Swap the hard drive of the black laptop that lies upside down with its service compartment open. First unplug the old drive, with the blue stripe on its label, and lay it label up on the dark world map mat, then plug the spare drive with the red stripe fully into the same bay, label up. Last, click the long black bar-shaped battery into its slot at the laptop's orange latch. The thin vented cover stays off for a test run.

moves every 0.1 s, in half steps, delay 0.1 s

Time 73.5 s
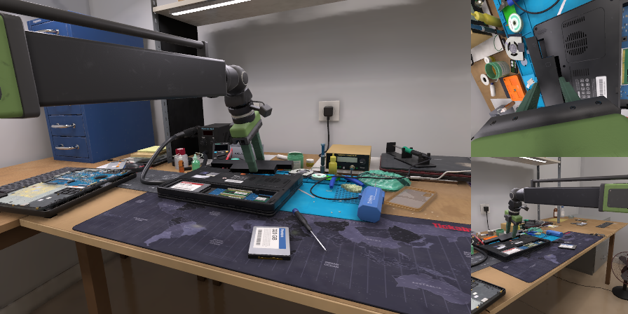C513 R517551454522593528457536417048e490489413

R496498498
R492498499
hold
hold
hold
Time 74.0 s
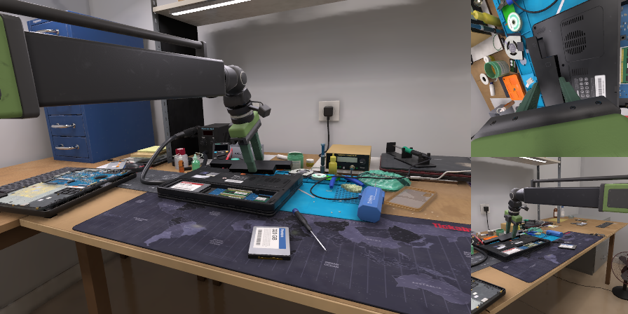C513 R516551454522593528457536417048e489489413

hold
R498500499
R498504499e498506499
R498506499e499508502
Re499508502
hold
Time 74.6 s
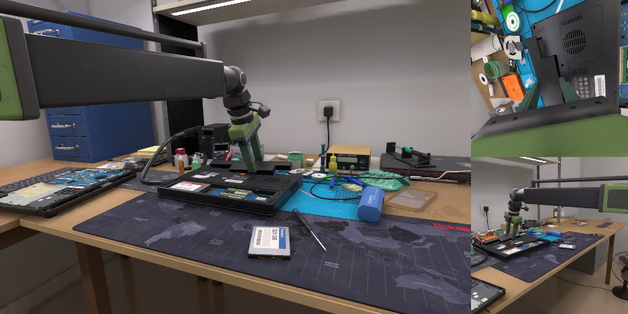C513 R516552454522593528457536417048e489489413

hold
R498504495501500507500
R497506490501500513500
R497504490501500513500
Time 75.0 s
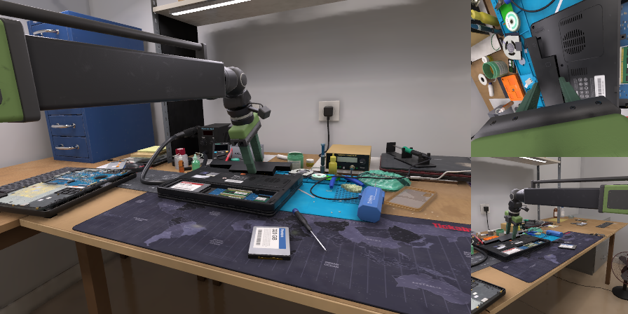C513 R516553453520594529456535417048e490490412

hold
R500500496500500504500
hold
hold
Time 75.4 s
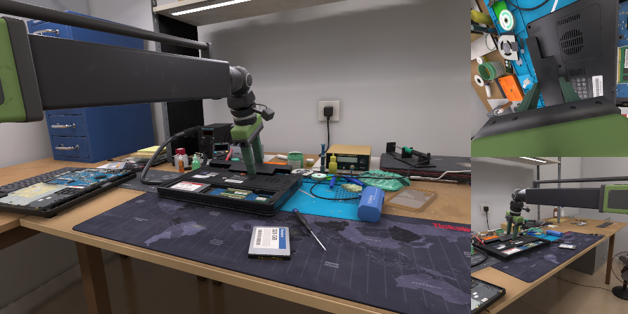C513 R516553453517594529455534417048e493490411

hold
R501502498499500502510
R503502499499500502508
hold
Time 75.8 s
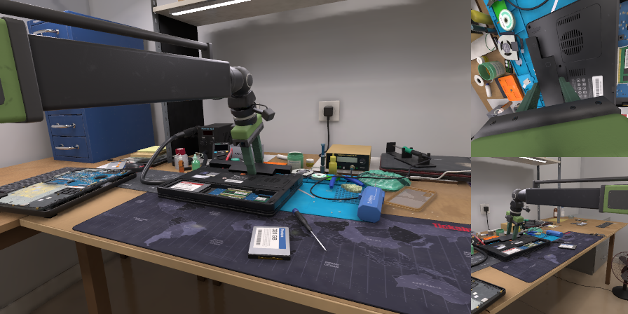C513 R516553453516594529454533417056e493490412

hold
hold
hold
hold
R498498514505500498461
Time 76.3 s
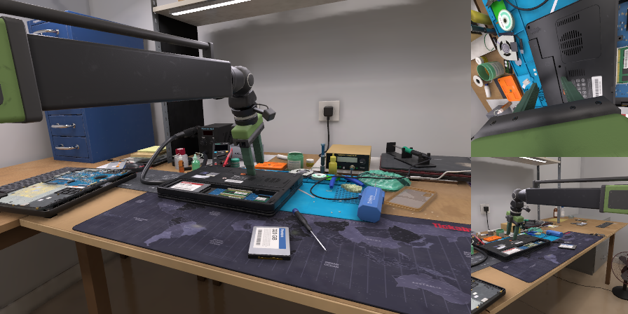C513 R516553453515595529454533417055e494490412

R498494527509500495500
R497490538512500492500
R496486535512500492500
R496488524
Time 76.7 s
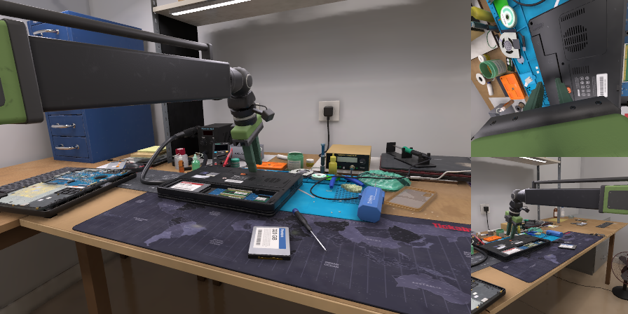C513 R516552456518593532455537419017e491490413

hold
R500496506503500499500
hold
R500500500
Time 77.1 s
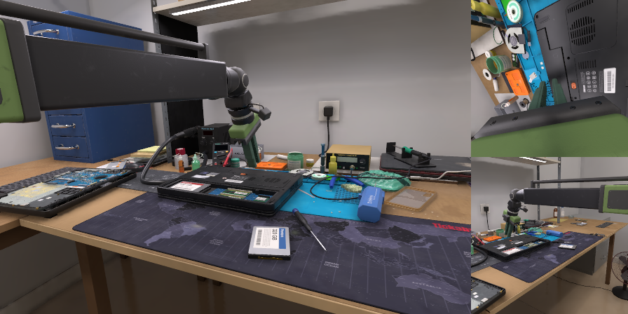C513 R515551459519592535456540420017e491490413

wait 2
R500508500e499510497
R500520500e501520498
R500526500e500528500
R500522500e500522500
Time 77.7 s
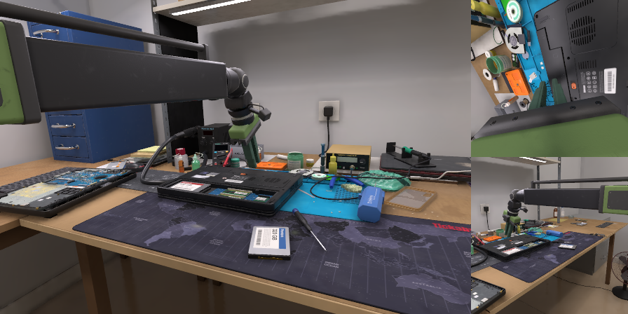C513 R515553459519592535456540420017e490492413

hold
hold
hold
hold
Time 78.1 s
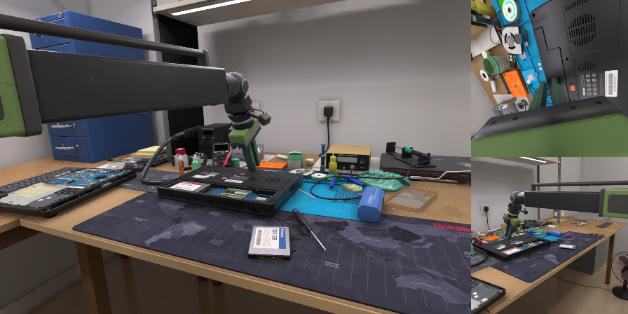C513 R515554458519591535456540420016e490493413

hold
hold
R501498503e500494500
R501482503e500480500
R501462503e500462500
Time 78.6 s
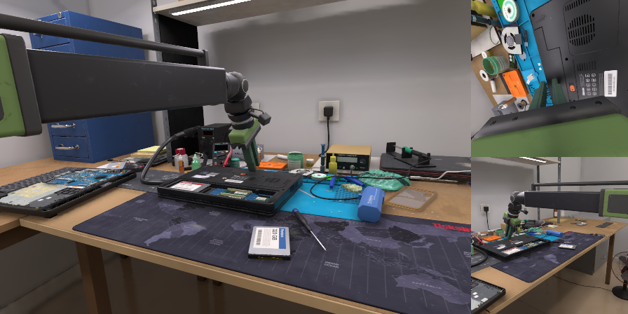C513 R515554458519592535456540420017e490493413

R501440503e499446497
R500426500e497438492
R500424500e495438491
R500428500e498438495
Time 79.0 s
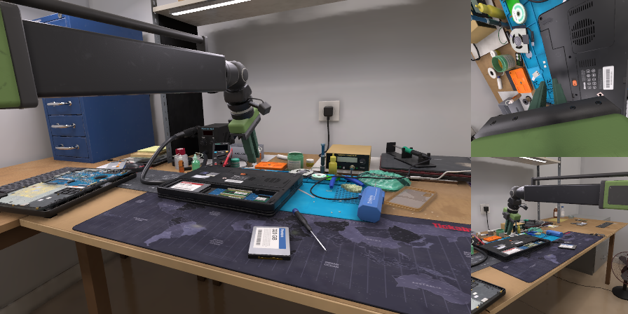C513 R515545459520591536456541420017e490484413

R500440500e502438505
R500458500e504456506
hold
R500492500
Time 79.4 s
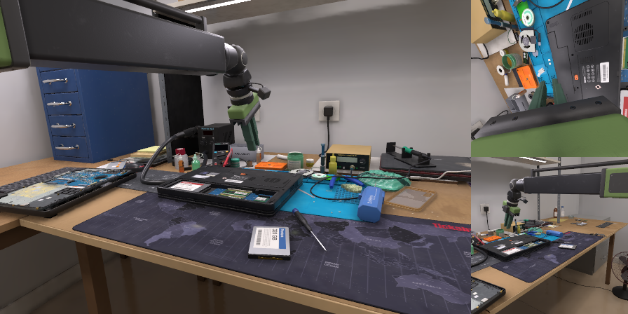C513 R515537459519592535456540420017e490476413

hold
hold
R500500500500500500540
R500500500500500500540
R500500500500500500540
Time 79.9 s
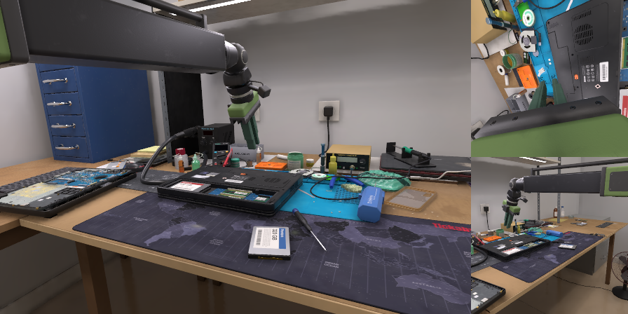C513 R515537459519592535456540420029e490476413

R500500500500500500534
hold
hold
hold
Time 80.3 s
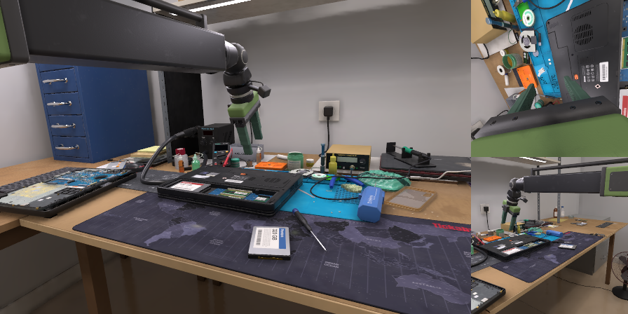C513 R515537459519592535456540420070e491476413

hold
hold
hold
hold
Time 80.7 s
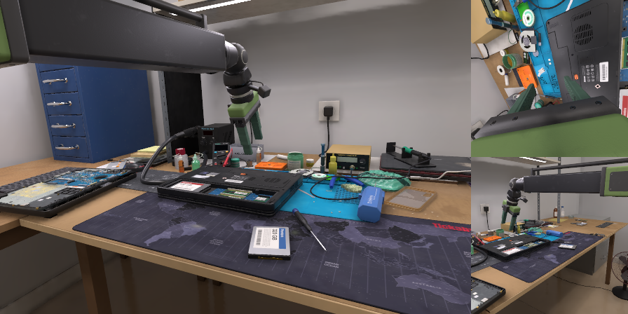C513 R515537459519592535456540420070e491476413

hold
hold
hold
hold
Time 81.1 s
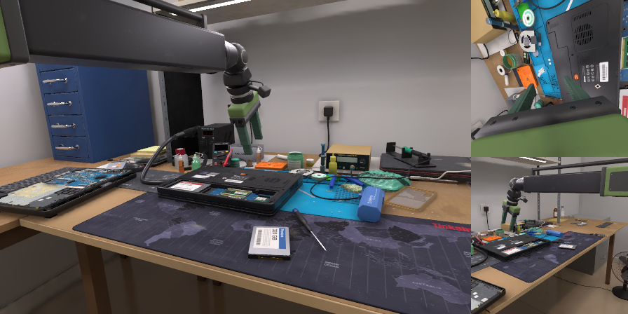C513 R515537459519592535456540420070e491476413

done
